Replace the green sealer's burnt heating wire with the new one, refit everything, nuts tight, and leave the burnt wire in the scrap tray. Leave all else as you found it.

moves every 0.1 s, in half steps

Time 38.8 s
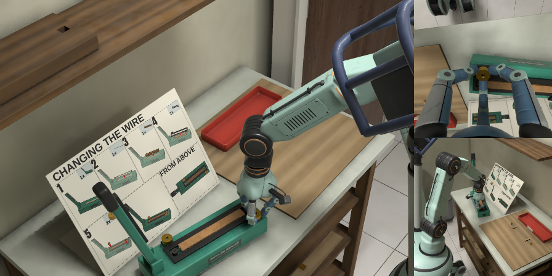C541 R519778494501600499405500468021t500482646i516510646m485510646e586663481

R501500502503390501500
R501500502501388502500
R501498502500388500500
R501500502502390499500t500511495i487487491m514490492
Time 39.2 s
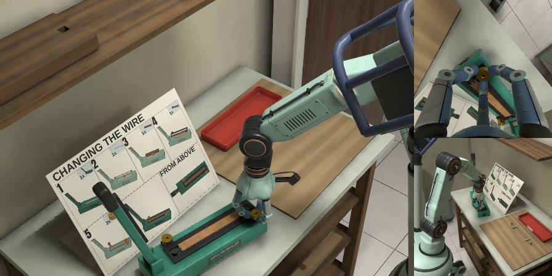C541 R519778494501600500461500408021t500482646i516511646m484510646e586664481

R501500502503390501500
R501500502501390502500
R501500502500392500500
R501498502500390500500
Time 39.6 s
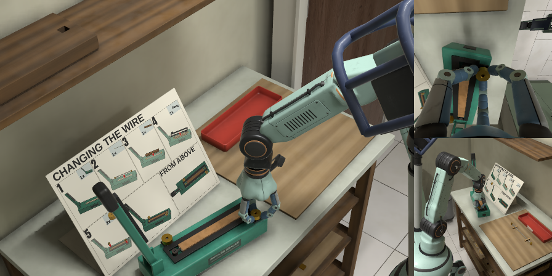C541 R519778494501600500541500409021t500482646i515510645m484509646e586663481

R501500502501390502500
R501500502501396502500
R500500500503414501500i488489493
R500498500502438499500
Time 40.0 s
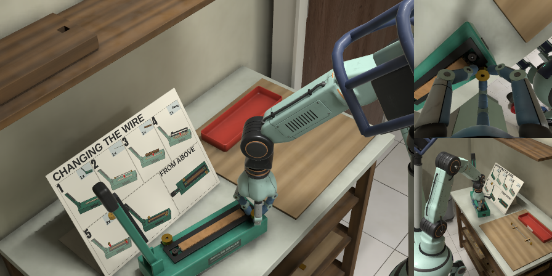C541 R519778494500600501590500457021t500481646i516509645m484509646e587663480

R501496502500466500500
R499496503
hold
R500498500
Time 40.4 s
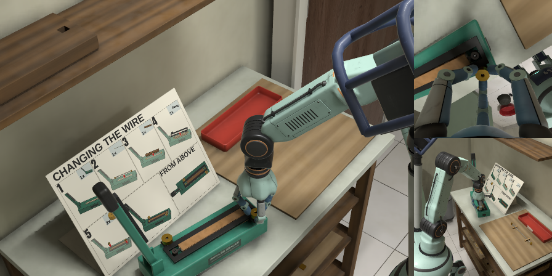C541 R519778494500600501594500466021t500481646i516509645m484509646e587663480

R500498500
hold
hold
hold
R501488502
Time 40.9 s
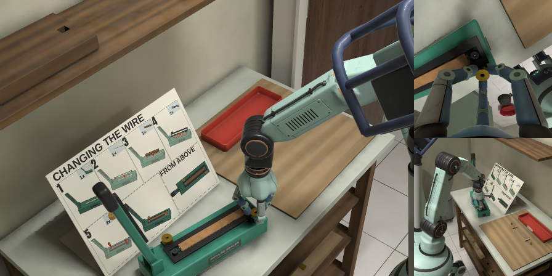C541 R519777494500600501594500466021t500481646i516509645m484509646e587663480

R502478506500504500500
R511474528500522500500
R522476552500544500500
R531484576500562500500t500513494i486491493m512491493
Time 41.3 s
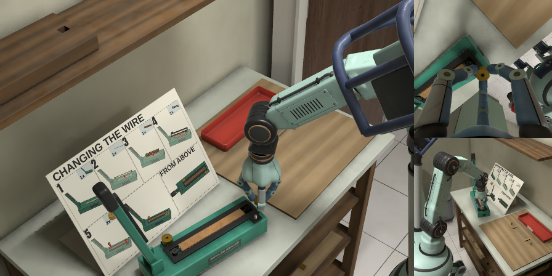C541 R522772502500600501584501445021t500481646i517507646m485509645e591662480

R535494587500570500500
R539506592499574498500
R537518588501574497500
R533542579502566499500
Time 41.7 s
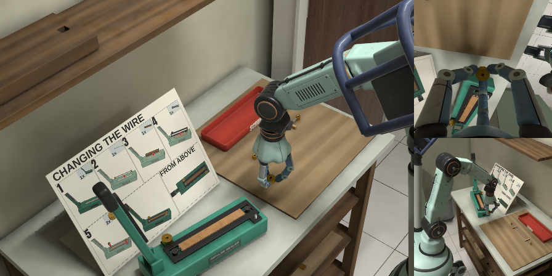C541 R530775521500600500543500410021t500481646i517508646m485509645e592662484

R526564562502550499500i485492492m512490493
R516574539502532499500
R509572521502518499500
R504554507
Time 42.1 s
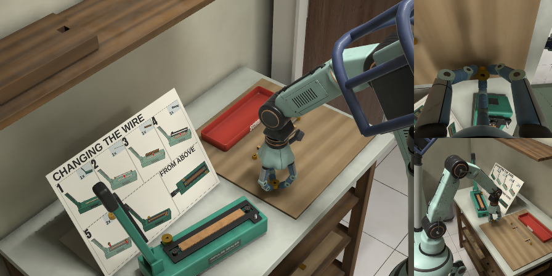C541 R534788528501600500523500403021t500481646i516508646m484508646e585667491

R501534502
R500520500
R500512500
R500506500
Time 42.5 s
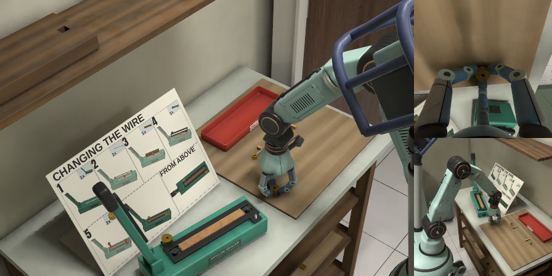C541 R534794529501600500522500403021t500481646i516508646m484508646e582669493

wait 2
Rt500507497i493495497m507495497
Rt500501500i499500500m501500500
Rt500498500i502501500m498501500
Rt500496500i504502500m497502500
Rt500495500i505503500m495503500
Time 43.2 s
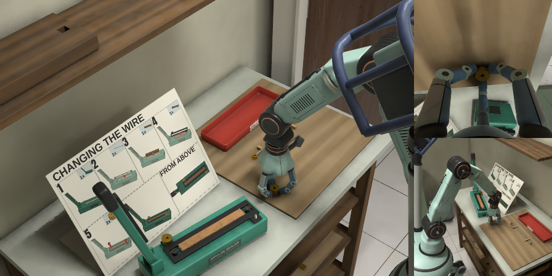C541 R534794529501600500522500403027t500478646i519510646m481510646e582669493

Rt500495500
Rt500495500i503502500
Rt500496500
R500494500t500499500
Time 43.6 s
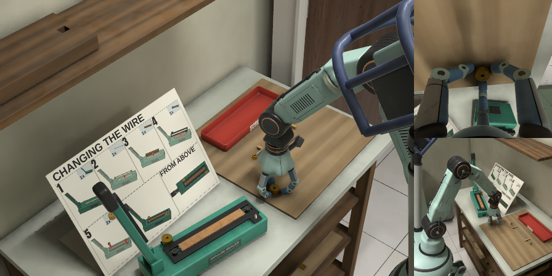C541 R534794529501600500522500403036t500473646i522512646m478512646e582669493

R500482500t500501500
R499464498500502500500t500504499i495498499m505498499
R498448497t500510497i488494495m512494495
R490432492500510500500t500500501i501501501m499501501
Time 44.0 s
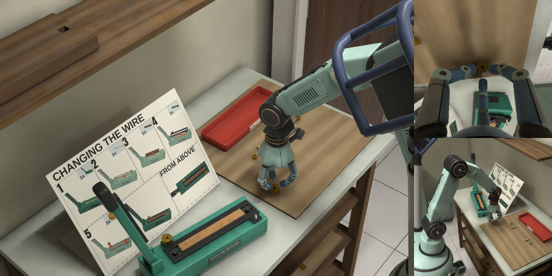C541 R533785528501600501521500402022t500479645i516509644m485509644e585666490

R476418482500524500500t500497501i505503502
R458422468498542501500
R439438454498560501500
R427462443497572499500
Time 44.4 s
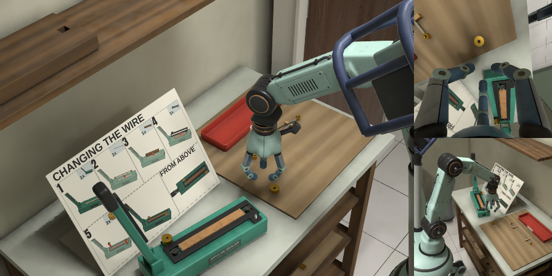C541 R525771522500600501491501400035t500474646i522513646m479513647e589663485

R419482438497580499500
R418494437497584499500
R418498437497584499500m499500500
R415500436498586501500
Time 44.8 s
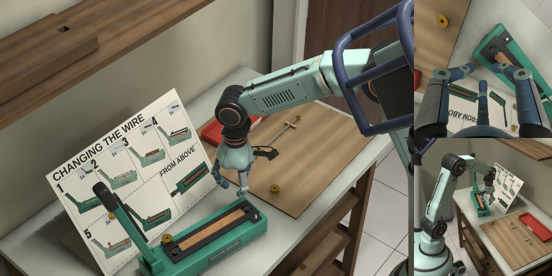C541 R505768507501600500430501429035t500474646i522513647m478513647e580667484

R415502436498584501500
R417502435498584501500
R418502437498584501500
R418502437498584501500
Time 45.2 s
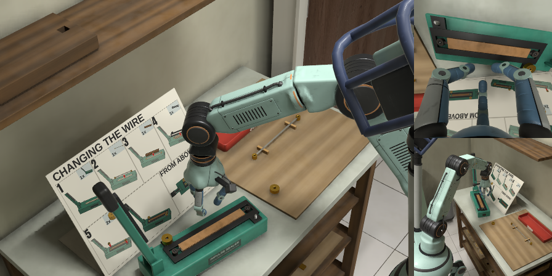C541 R488768495501600500403501477036t500474646i522513647m477513647e567674482

R419502438498584501500
R419502438498582501500
R424506442498576501500
R439512454499562503500
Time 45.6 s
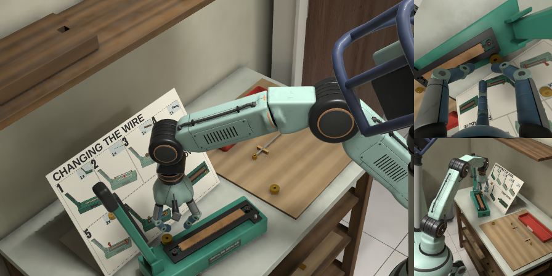C541 R471769482501600499407501537036t500474646i522513647m477513647e554684477

R459514470501544502500
R479512483500524500500
R491508494498510501500
hold
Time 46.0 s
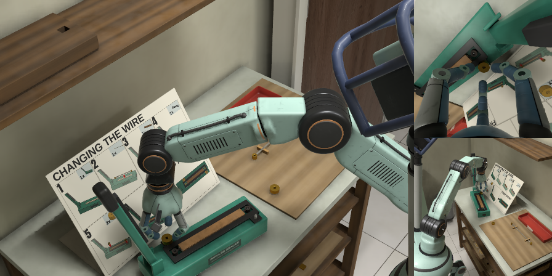C541 R464771477500600499418501557036t500474646i522513647m477513647e549689475

R501502502
hold
R500502500
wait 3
R498506501
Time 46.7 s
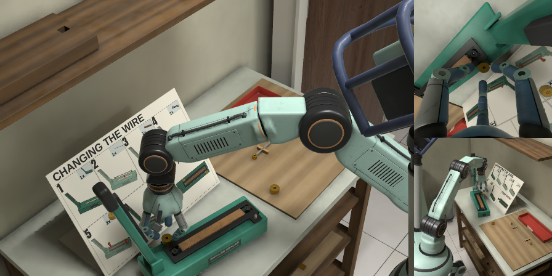C541 R465772477500600499417501556036t500474646i522513647m477513647e549688475

R498514501
R498522501
R498526501
R498524501
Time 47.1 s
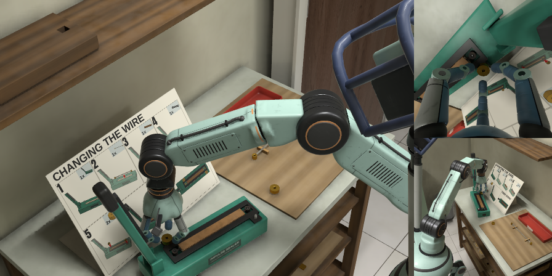C541 R464776477500600499417501556036t500474646i522513647m477513647e548690476

R500518500
R500510500
hold
hold
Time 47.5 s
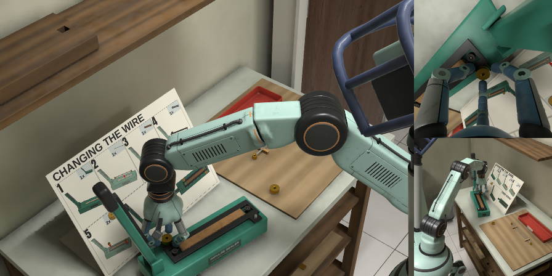C541 R464778477500600499417501556036t500474646i522513647m477513647e547690476

hold
hold
R500502500t500504500i496498500m505497500
R500504500
R500504500t500504501i496497500m505497500
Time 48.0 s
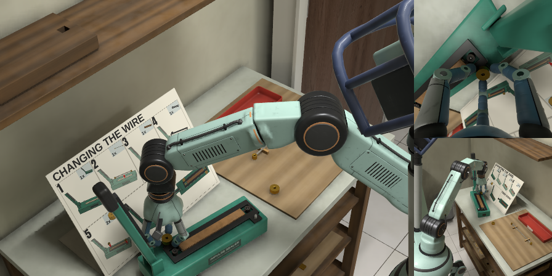C541 R464779477500600499417501556031t500476646i521512647m480511647e547691476

R500502500500492500500t500504501i496497500m505497500
R500500500500464500500t500505500i496497500m505497500
R500500500501432502500t500502499i498499499m502499499
R500502500501406502500t500506497i492495496m509496495
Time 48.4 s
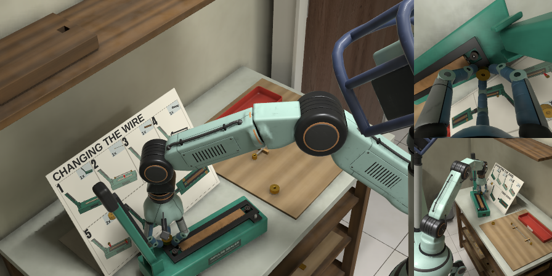C541 R464779477500600499408500540024t500480647i518511647m483509648e547691476

R500500500500396500500t500510495i487492493m515493492
R500500500500390500500t500513494i484489491m518492490
R500498500501388502500
R500498500503392501500t500511495
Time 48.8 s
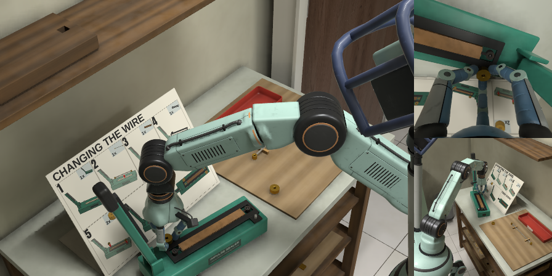C541 R464779477500600499412500453021t500482646i516510646m484508646e547691476

R500498500503392501500i485489491
R500498500500388500500
R503498501500388500500
R503498501501390502500
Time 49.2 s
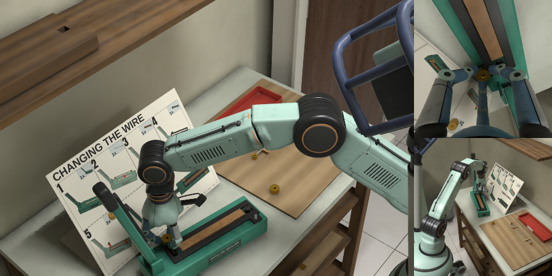C541 R464779477501600500474500403021t500482646i516510646m484508646e546691475

R503498501501390502500
R501498502500390500500
R501498502502390499500
R501498502501392502500m518494491
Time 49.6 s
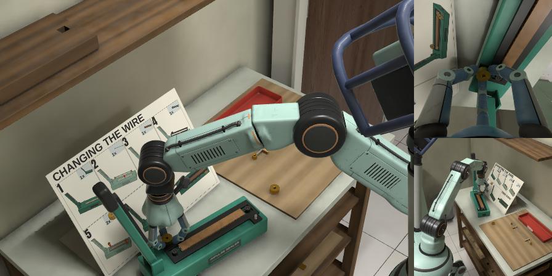C541 R464779477501600500554500416021t500482646i516510646m484508646e546691475

R501498502501392502500
R501498502501402502500
R501498502501416502500
R502498503500450500500
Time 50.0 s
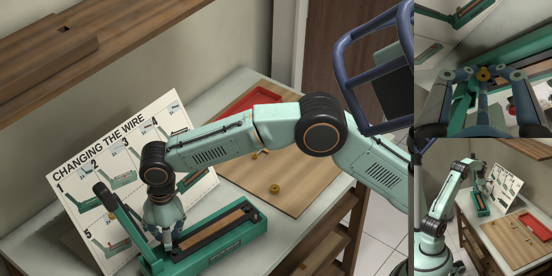C541 R464779477500600501596500474021t500482646i516510646m484509646e547690475

R502498503500482500500
hold
hold
R499496503t500508496i489491494m514495493
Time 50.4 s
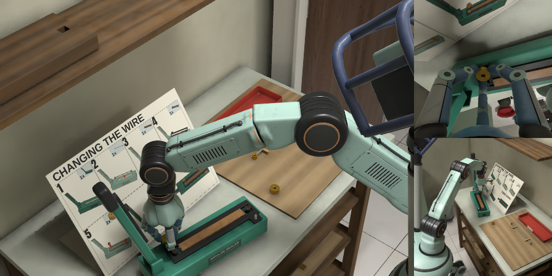C541 R464779477500600500598500482021t500482646i516510646m484509646e547690475

R499494503500506500500t500503499i496497498m505498498
R501494502500532500500t500499500i501500500m499500500
R501494502500562500500t500497500i503502500m497501500
R501496502500588500500t500496500i503502500m497501500
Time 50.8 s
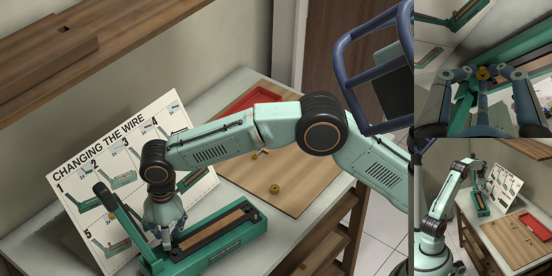C541 R464778477500600501588500452027t500479646i518511646m481510647e547690475

R501500502499604498500
R500502500499608498500
R500502500499608498500m498501500
R500500500500610500500
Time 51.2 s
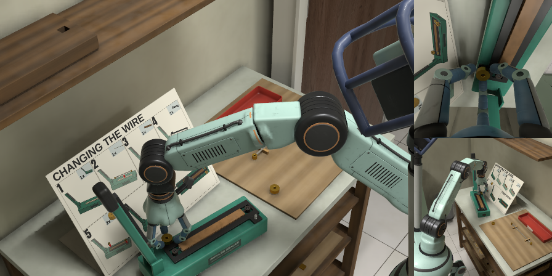C541 R464778478501600500525500403030t500477646i520512646m480511647e547690475

R498500501500610500500m498501500
R499500498499610498500i501500500
R500500500499610498500t500499500
R500500500499608498500
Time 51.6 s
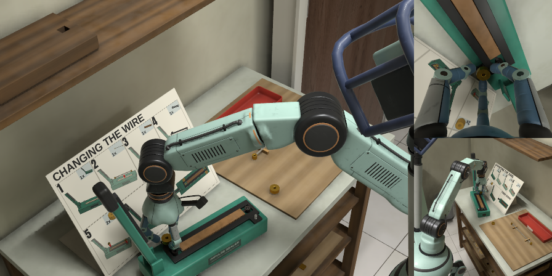C541 R464778477501600500445500416032t500476646i521512646m479512647e547691475

R500500500500610500500
R500500500500610500500
R500500500498610501500
R500500500497608499500
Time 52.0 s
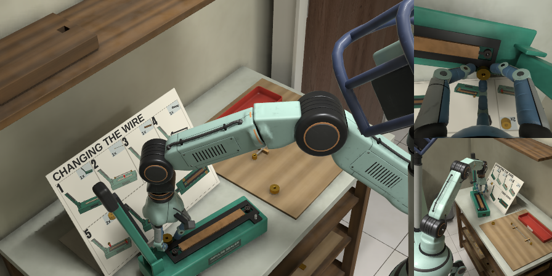C541 R464778477500600499401500484032t500476646i521512646m479512647e547690475

R500500500499608498500
R500500500499594498500
R500500500500576500500
R498502501500544500500
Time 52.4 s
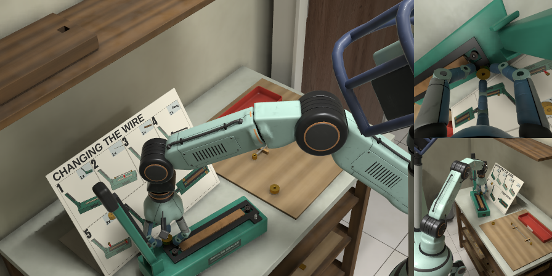C541 R464778477500600499411500546032t500476646i521511646m479512647e547690476

R500500500
hold
hold
R500504500t500505500i496498500m505497499
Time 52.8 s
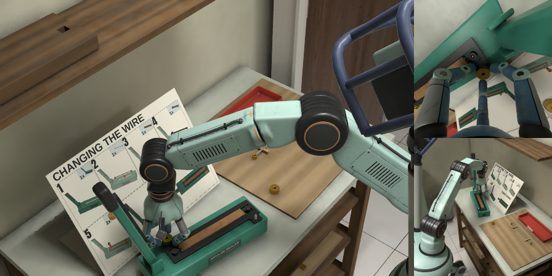C541 R464778477500600499412500548032t500476646i521512646m479512647e547690476

R500506500
Rt500505500i496498500m505497500
R500500500500494500500t500499500i500501500m504498500
R500500500500468500500t500503499i496498499m503499499
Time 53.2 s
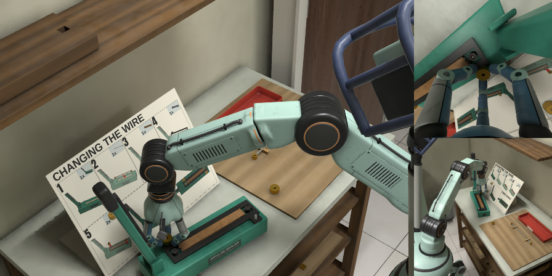C541 R464779477500600499410500544025t500479647i518511647m483509647e547690476

R500502500500440500500t500508496i490494495m509495495
R499500498501416502500t500510496i488492494m511494494
R500500500501398502500i488492494m512494494
R500500500502392499500t500510496i488491493m513494493
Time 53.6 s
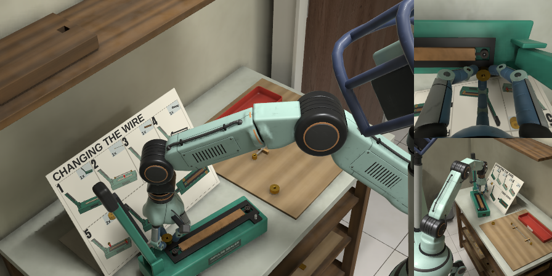C541 R464779477500600499402500479021t500482646i516511646m484508646e547691476

R500500500502390499500t500511495i486490492m515493492
R500498500501390502500t500511495i486489492m516493491
R500498500501390502500
R500500500500390500500
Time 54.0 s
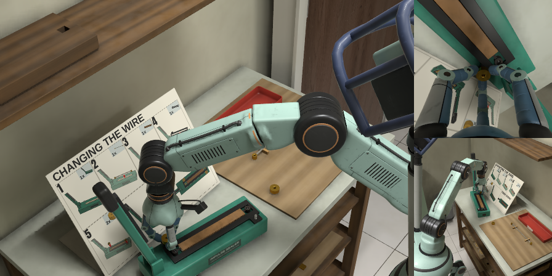C541 R464779477501600500450500413021t500482646i516511646m484508646e547691475

R500498500500392500500
R503498501501392502500
R503498501501390502500
R501498502501390502500
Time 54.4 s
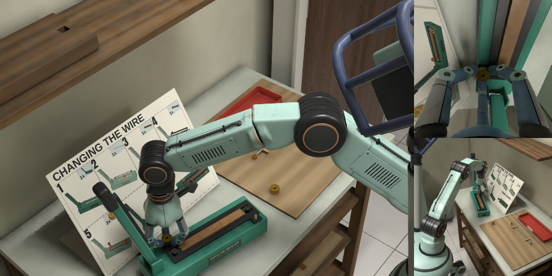C541 R464779477500600500530500405021t500482646i515511646m484508646e547691475

R501500502502390499500
R501500502503390501500i487488492m516495492
R501498502501394502500m517494491
R501498502500406500500
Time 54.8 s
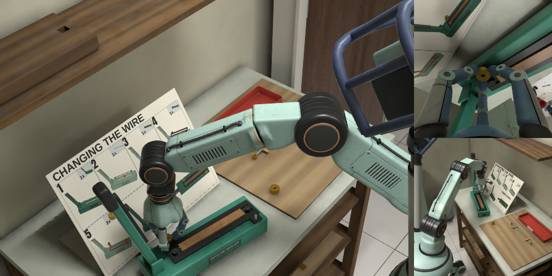C541 R464779477500600501589500455021t500482646i515511646m484508646e547691475

R501500502500424500500
R501500502500456500500
hold
R501500502500498500500
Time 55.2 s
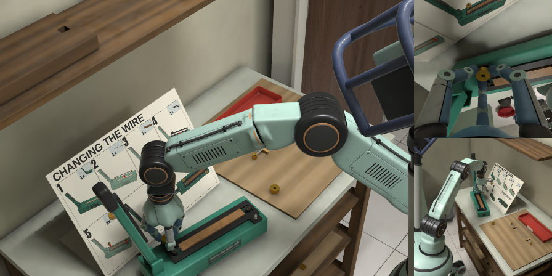C541 R464779477500600500598500481021t500482646i515511646m484508646e547691475

hold
hold
R499496503t500509496i490492494m513496494
R499494503500506500500t500503499i497497499m504499499
R501496502500532500500t500499500i501500500m499500500
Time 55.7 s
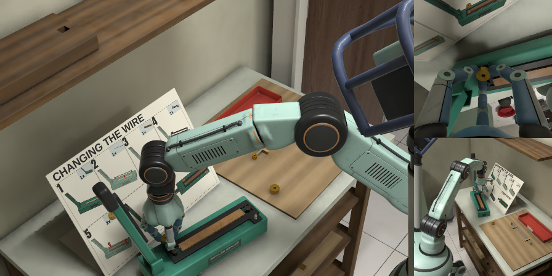C541 R464779477500600500598500480022t500481646i516511646m483509646e547691475

R501496502500562500500t500497500i503501500m498501500
R501498502500588500500t500497499m498501499
R500500500500602500500
R500500500499608498500t500499500i501501500
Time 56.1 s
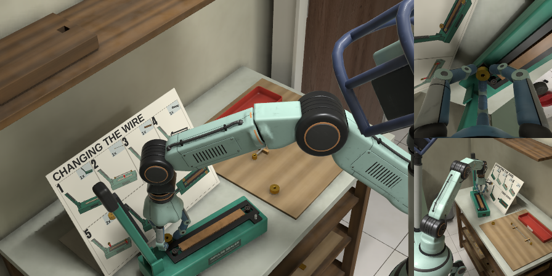C541 R464778477500600501577500436028t500478646i518512646m481510646e547690475

R500500500499610498500
R500500500499610498500
R498500501500612500500
R498502501500610500500m499499500
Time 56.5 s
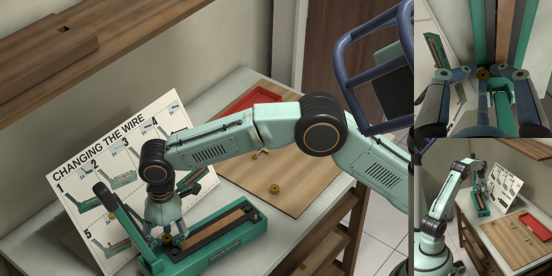C541 R464778478501600500494500400029t500478646i519512646m481510646e547691475

R500500500499610498500t500499500m499500500
R500500500499608498500i501500500m499501500
R500500500500608500500t500499501m499502501
R500500500500612500500t500499501i502500501
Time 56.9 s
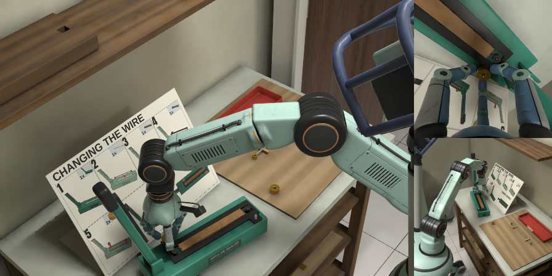C541 R464778478501600500422501437031t500477646i520512646m480511646e547691475

R500498500497610499500i501500500
R500500500497610499500i501500500
R500500500500608500500
R500500500500594500500
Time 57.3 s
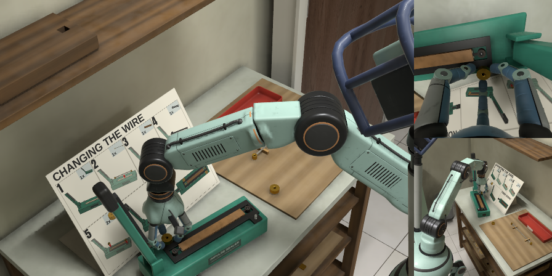C541 R464778478500600499401500514031t500476647i520510646m479512647e547690476

R499500498500576500500
R500502500499542498500
R500500500500514500500
R500500500
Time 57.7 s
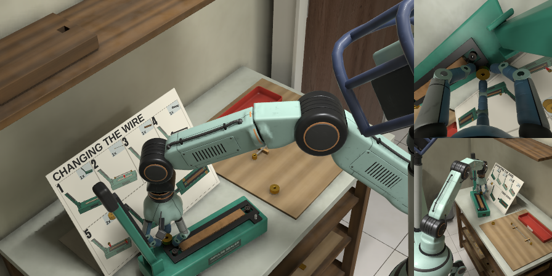C541 R464778477500600499412501548032t500476647i521512646m479512647e547690476

R500500500500500500500
Rt500506500i496498501m505497500
R500502500i496498500
R500504500t500506500i496497500m505497500
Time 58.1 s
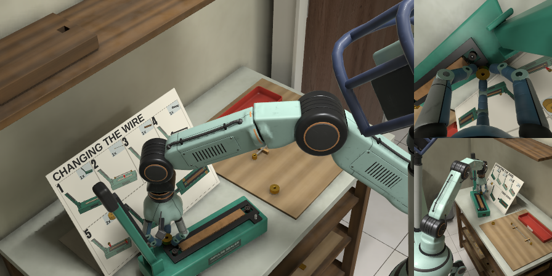C541 R464778477500600499413500549028t500479647i519511647m481511647e547690476

R500504500t500500499i495497500m505497500
R500502500500494500500t500504498i496498498m504498498
R500502500500468500500t500510496i490494495m510495495
R500502500500440500500t500515494i485491491m515492491
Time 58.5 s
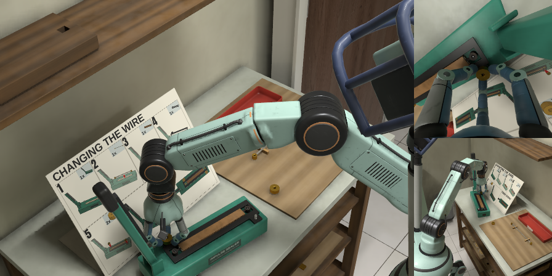C541 R464779477500600499410500544023t500480647i517510647m484509647e547690476

R500500500500414500500i484490491m517491491
R500500500501396502500i485489491
R500500500501390502500t500513494
R500500500500392500500m516492491
